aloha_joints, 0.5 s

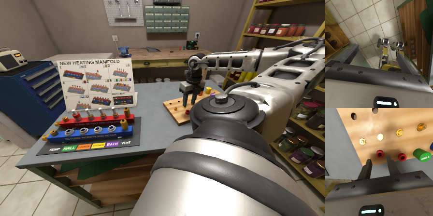R joints 71 126 -81 114 -82 79 26, 175 -551 93, 1 0 -100, -61 -79 -1, 41. L joints -7 128 38 115 136 -95 43, 305 264 318, 0 0 -100, 0 -100 0, 110. Torso joints 382. Base. Head -62 38. Camera 80 -76 428, 37 -69 -62, -88 -47 0
[-0.115, 2.232, 0.665, 2.014, 2.379, -1.664, 0.754, 1.00, 1.235, 2.204, -1.411, 1.995, -1.432, 1.379, 0.455, 0.38, 0.382, 0.000, 0.000, 0.000, -1.081, 0.669]

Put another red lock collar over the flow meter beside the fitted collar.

[-0.115, 2.235, 0.667, 2.010, 2.382, -1.667, 0.752, 1.00, 1.239, 2.199, -1.451, 1.990, -1.452, 1.350, 0.452, 0.38, 0.381, 0.000, 0.000, 0.000, -1.081, 0.669]
